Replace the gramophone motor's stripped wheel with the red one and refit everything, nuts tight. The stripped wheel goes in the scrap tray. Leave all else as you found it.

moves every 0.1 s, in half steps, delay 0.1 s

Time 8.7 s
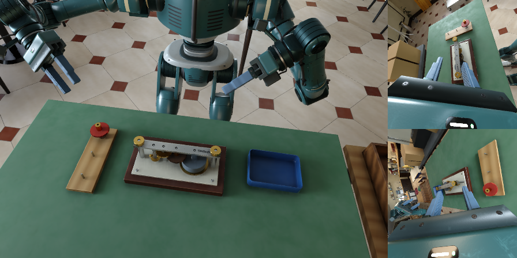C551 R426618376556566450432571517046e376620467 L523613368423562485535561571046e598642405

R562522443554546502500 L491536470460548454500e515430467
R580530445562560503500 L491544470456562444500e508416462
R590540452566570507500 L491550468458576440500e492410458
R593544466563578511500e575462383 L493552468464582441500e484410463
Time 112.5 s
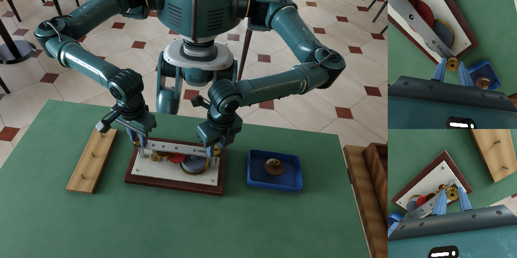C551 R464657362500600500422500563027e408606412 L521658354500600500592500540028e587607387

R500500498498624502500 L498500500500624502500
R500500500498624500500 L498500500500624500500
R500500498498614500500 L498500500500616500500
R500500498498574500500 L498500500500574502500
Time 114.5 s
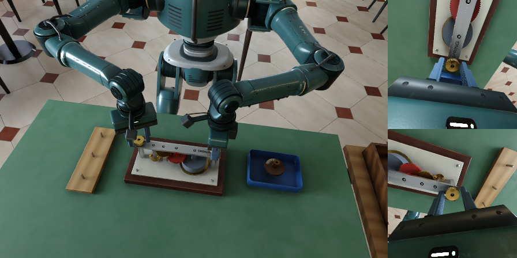C551 R464657362500600500410500457039e408605412 L521658354500600500503500600038e587609387

R500500500502378500500 L500500500500378500500
R500500500502378500500 L500500500502378500500
R500500500500376500500 L500500500502376500500
R500500500500378500500 L500500500500378498500
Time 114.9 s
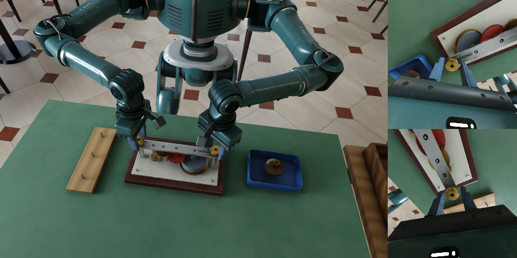C551 R464657362500600500477500403039e408605412 L521658354500600500424499565038e587610387

R500500500502378500500 L500500500500378498500
R500500500502378500500 L500500500500378500500
R500500500500378500500 L500500500500378500500
R500500500500376500500 L500500500500376500500
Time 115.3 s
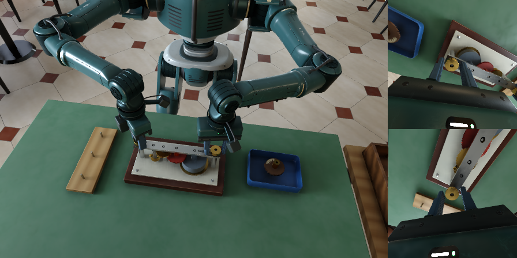C551 R464657362500600500561500421039e408604412 L521658354500600500402500482038e587611387

R500500500500378500500 L500500500502376500500
R500500500502378500500 L500500500502378500500
R500500500502378500500 L500500500500378500500
R500500500500384500500 L500500500500384498500
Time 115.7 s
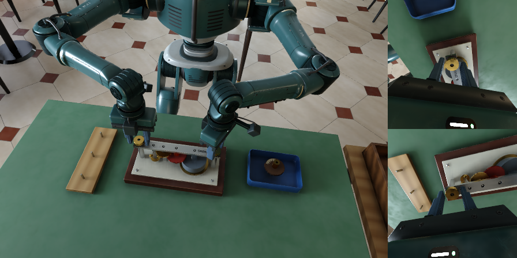C551 R464657362500600500600500498039e408604412 L520658354500600500453500412038e586613388

R500500500500426500500 L500500500500426500500
hold
L502500500500496500500
hold
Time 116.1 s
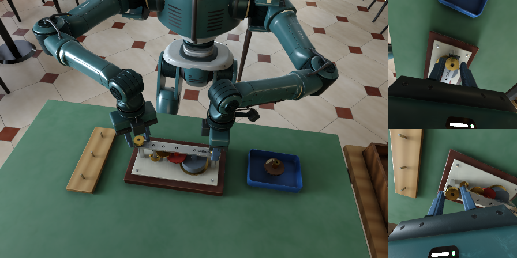C551 R464657362500600500591500541039e408604412 L520658354500600500495500400038e586615388

R500500500500500500461 L500500500500500500461
hold
hold
hold
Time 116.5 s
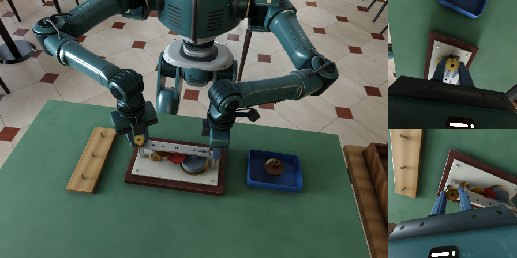C551 R464657362500600500591500541028e408604412 L521658354500600500495500400029e586614388

R500500500500508500500 L500500498500508500500
R500500500498550500500e502492498 L500500498500550500500
R500500500498596500500 L500500498500596500500
R500500500500618500500 L500500498500620500500
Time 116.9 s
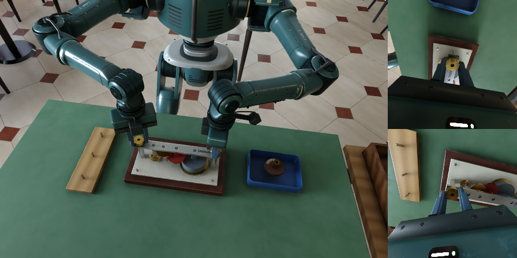C551 R464657362500600500598500518028e408603412 L521658354500600500472500404029e586614388

R500500500500622500500 L500500498500622500500
R500500500500622500500 L500500498500622500500
R500500500500624500500 L500500498500624500500
R500500500500622500500 L500500498500624502500
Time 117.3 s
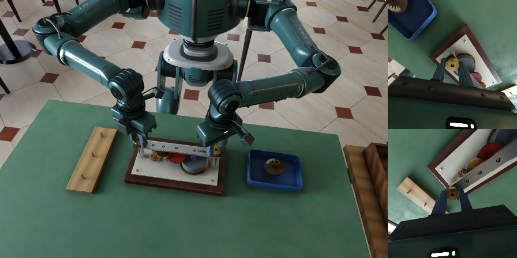C551 R464657362500600500576500436028e408604412 L521658354500600500408500461029e587612388

R500500500498622500500 L498500498500624502500
R500500500498624500500 L498500498498624502500
R500500500498624500500e502496498 L498500498498624502500
R500500498498622500500 L498500498500624502500
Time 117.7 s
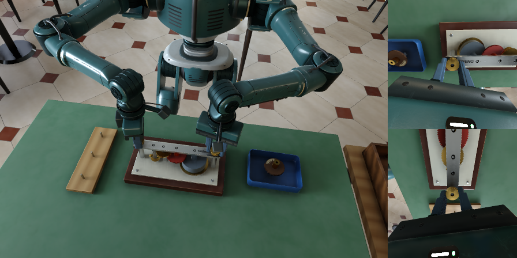C551 R464657363500600500497500400028e408605412 L521658354501600500412500547029e587610387

R500500498498622500500 L498500498500624502500
R500500498498622500500 L496500498500624502500
R500500498498624500500 L496500498500624502500
R500500498498624500500 L496500498500626502500
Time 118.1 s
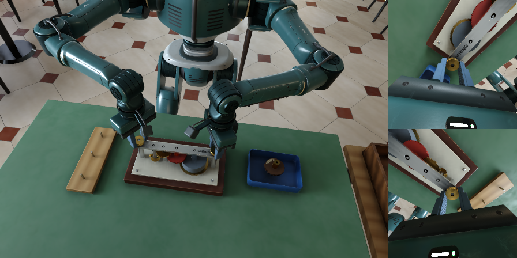C551 R464657363500600500421500439028e408605412 L521658354501600500482500598029e587609387

R500500498498622500500 L496500500500624502500
R500500498498624500500e502496498 L496500500500624502500
R500500498498624500500 L496500500502626502500
R500500498498624500500 L496500500502626502500
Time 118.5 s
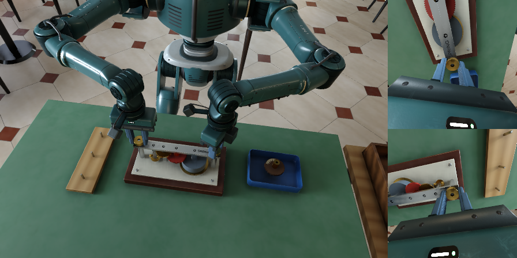C551 R464657363500600500403500524028e408605412 L521658354501600500565500576029e587608387

R500500498500624500500 L496500500500624502500
R500500498500624500500 L498500500500624502500
R500500498498622500500 L498500500500624502500
R500500498498624500500 L498500500500624502500
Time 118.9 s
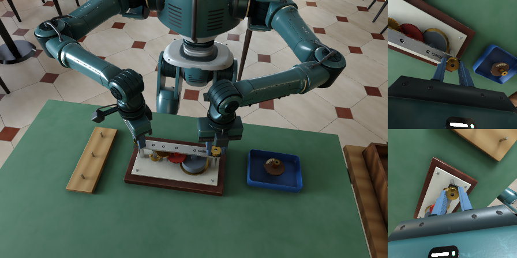C551 R464657363500600500458500591028e408606412 L521658354500600500600500497029e587607387

R500500498498614500500 L498500500500616500500
R500500498500572500500 L498500500500574500500
R500500498500528500500
hold
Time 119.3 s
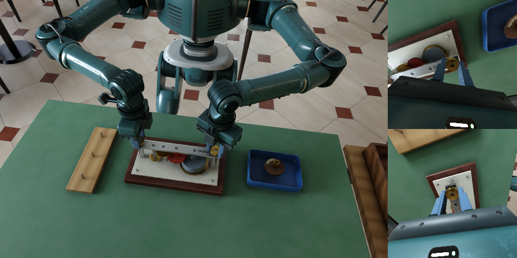C551 R464657362500600500522500598028e408607412 L521658354500600500577500436029e587606387

hold
R500500500500450500511 L498500500500452500510
R500500500500400500500 L498500500500402500500
R498500500500378500500 L500502500500378500500
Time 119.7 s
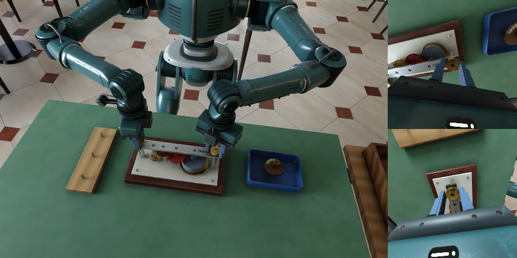C551 R464657362500600500499500600037e408607412 L520658354500600500589500455037e587606387

R500500500500378500500 L502500500500378500500
R500500500500376500500 L502500500500376500500
R500500500502376500500 L500500500500376500500
R500500500502376500500 L500502500500376500500
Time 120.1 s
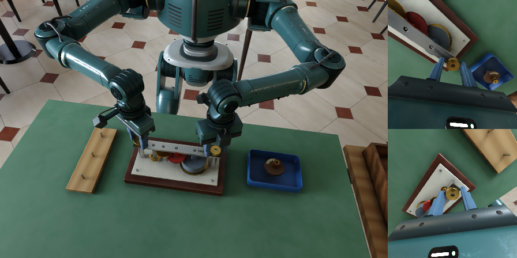C551 R464657362500600500422500562039e408606412 L521658354500600500591500541039e587607387

R500500500500378500500 L500500500500378500500
R500502500500378500500 L500500500500378500500
R500500500500376500500 L500500500500376500500
R500500500500376500500 L500500500500376500500
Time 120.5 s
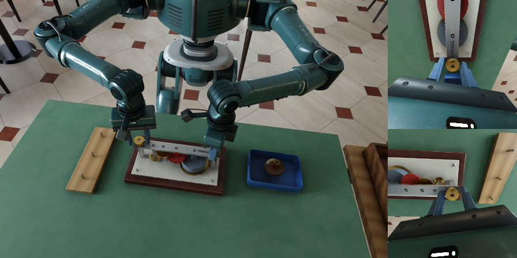C551 R464657362500600500402500479039e408606412 L520659354500600500526500597039e587609387

R500500500500376500500 L500500500500376500500
R500500500500378500500 L500500500500378500500
R500500500502376500500 L500500500500376500500
R500500500502376500500 L500500500500376500500
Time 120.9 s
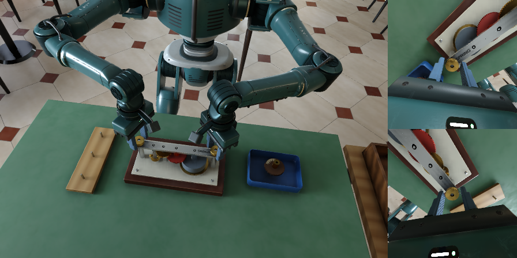C551 R464657362500600500456500410039e408605412 L520659354500600500441500580039e587610387

R500500500500378500500 L500500500500378500500e502500500
R500500500500376500500e496490502 L500500500500376500500
R498500500500376500500 L500500500500376500500
R500498500502378500500 L500498500500378500500
